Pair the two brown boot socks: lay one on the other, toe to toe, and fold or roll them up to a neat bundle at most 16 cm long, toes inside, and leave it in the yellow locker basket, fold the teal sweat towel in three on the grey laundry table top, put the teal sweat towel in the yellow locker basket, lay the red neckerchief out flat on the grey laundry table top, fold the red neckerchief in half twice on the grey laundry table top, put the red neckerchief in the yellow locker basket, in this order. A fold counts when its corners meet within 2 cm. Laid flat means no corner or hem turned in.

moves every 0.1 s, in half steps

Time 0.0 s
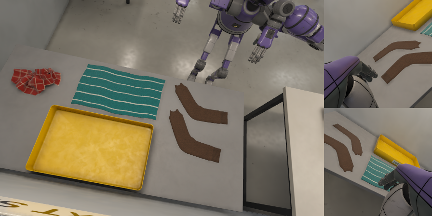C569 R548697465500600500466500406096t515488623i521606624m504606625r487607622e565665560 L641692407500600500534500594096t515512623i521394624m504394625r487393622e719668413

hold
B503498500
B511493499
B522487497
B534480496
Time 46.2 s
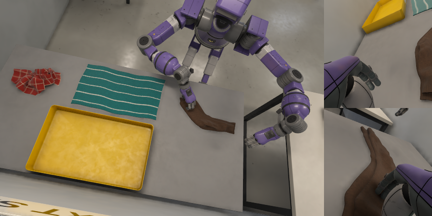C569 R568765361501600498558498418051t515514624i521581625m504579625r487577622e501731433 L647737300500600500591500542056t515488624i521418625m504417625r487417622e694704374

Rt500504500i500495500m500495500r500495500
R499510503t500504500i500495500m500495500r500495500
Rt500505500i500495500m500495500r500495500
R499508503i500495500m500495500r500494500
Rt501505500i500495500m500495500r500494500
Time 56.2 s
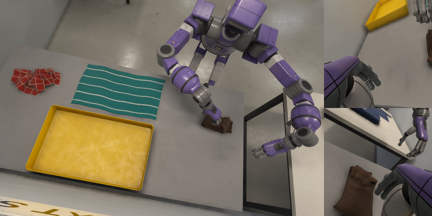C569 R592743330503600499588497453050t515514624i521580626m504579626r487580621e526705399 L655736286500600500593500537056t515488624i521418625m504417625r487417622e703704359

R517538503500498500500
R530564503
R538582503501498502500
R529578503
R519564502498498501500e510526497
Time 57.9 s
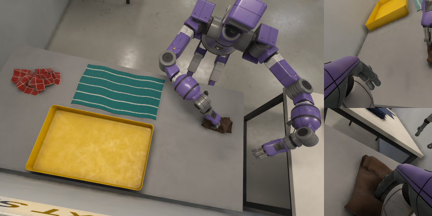C569 R601764331503600498589496455039t515519624i521574625m504573625r487573621e530717398 L655736286500600500593500538056t515488624i521418625m504417625r487417622e703704359

Rt500504500i500495500m500495500r500495500
Rt500504500i500495500m500495500r500495500
Rt500504500i500495500r500495500
Rt500504500i500495500m500495500r500495500
Rt500505500i500495500m500495500r500495500
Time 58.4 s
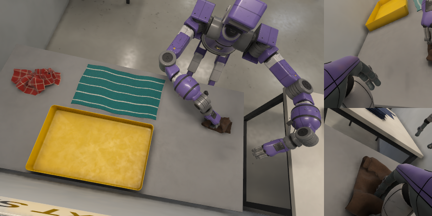C569 R601764331503600498589496455029t515524624i521570626m504568625r487565622e530717398 L655736286500600500593500538056t515488624i521418625m504417625r487417622e703704359

Rt500505500i501494500m500495500r500495500
Rt500505500i501494500m500495500r500495500
R496510502t500505500i500494500m500495500r500495500
Rt500506500i500494500m500495500r500495500
R496510502t500506500i500493500m500495500r500495500
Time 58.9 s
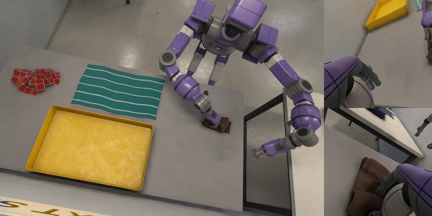C569 R601764331503600498589496455019t515529625i521564626m504563626r487558622e530717398 L655736286500600500593500537056t515488624i521418625m504417625r488417622e703704359

Rt500507499i500498499m500494499r500495500
Rt500508499m500494499r500494500
R496510500t500508499m500494500r500494500
Rt500504499i500498500m500499500r500498500
Rt501513496i500493498m500496498r501502499
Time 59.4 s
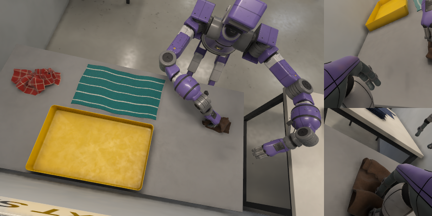C569 R601764331503600499589497455013t515532626i521563625m504558626r487551622e530716398 L655736286500600500593500537056t515488624i521418625m504417625r487417622e703704359

Rt502522492i500487497m500494497
Rt502528489i499484495m500492496
R496508502
Rt502525490
hold
R500496500m501492497
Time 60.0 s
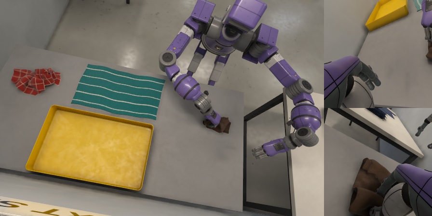C569 R601764331503600499589497455007t516537624i520560625m504558625r488554622e530716398 L655736286500600500593500538056t515488624i521418625m504417625r487417622e703704359

R502482499
R508462498r500498500
R522434495501500502500
R542420490502498504500
R564422485e556450465
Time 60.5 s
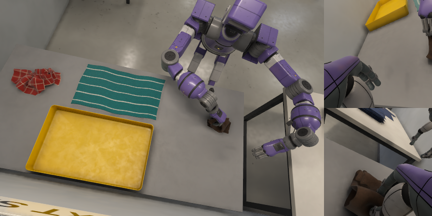C569 R605752330501600500589499455006t516537624i520559625m504557625r487554622e534710394 L655736286500600500593500537056t515488624i521418625m504417625r487417622e703703359

R580448482501496502500e568458466
R591484481499496503500
R585516482499498503500
R564532485
R540538491500500500500
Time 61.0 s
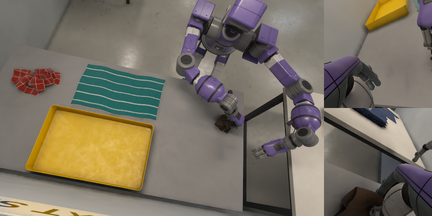C569 R625747326499600500590501457006t516537624i520559625m504557625r487554622e553706386 L655736286500600500593500538056t515488624i521418625m504417625r487417622e703703359

R522534495
R514528497
R513526498500498500500
R508522498
R504512498
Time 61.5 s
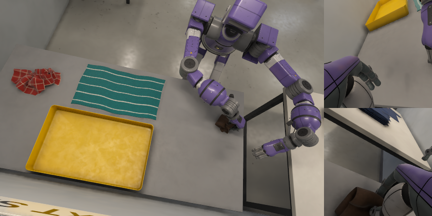C569 R631756325499600501591501458006t516537624i520559625m504557625r487554622e557710385 L655736286500600500593500538056t515488624i521418625m504417625r487417622e703703359

hold
hold
hold
R500498500 L500498500t500503500i500497500m500498500r500497500
R500496500t501514494i500494497m500498498r500505500 L500496500t500508500i500492500m500492500r500492500
R500496500t500495499i500507500m500510500r500511500 L500494500t500514500i500487500m500487500r500487500
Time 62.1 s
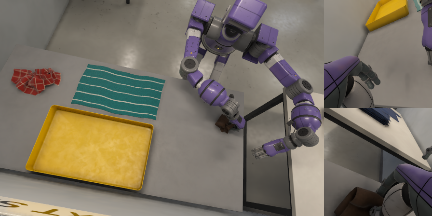C569 R631756324499600500591501458007t516537624i521560625m504559625r487557622e557710385 L655736286500600500593500538066t515493624i521412625m504412625r487412622e703703359

R500496500t499482500i501516500m500514499r500521499 L500494500t500516500i500484500m500484500r500487500
R500494500t499479501i500516501m500514500 L500494500t501515499i500485499m500484500r500484500
R500494500t499481500i500512500m500511500r500512499 L500494500t501510499
R500494500t500493500i500504500 L500494500i500496499
R500492500t500499500m500502500
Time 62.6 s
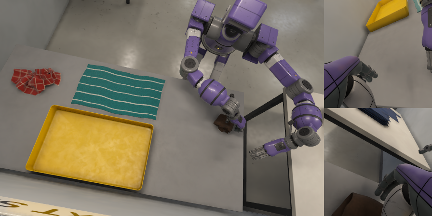C569 R631754324499600501591501458047t515515624i521577625m504577625r487577621e557709385 L655734286500600500593500538096t515512623i521394624m504394625r487393622e703703359

R500478500t500502500i500499500 L500500500
R500458500500502500500e495470503 L498504501
R493430504499510498500e482448505 L499508507500504500500
R479412508499520498500e469436509 L496510515500508500500
R460418518500534500500e447432520 L494506528500512500500
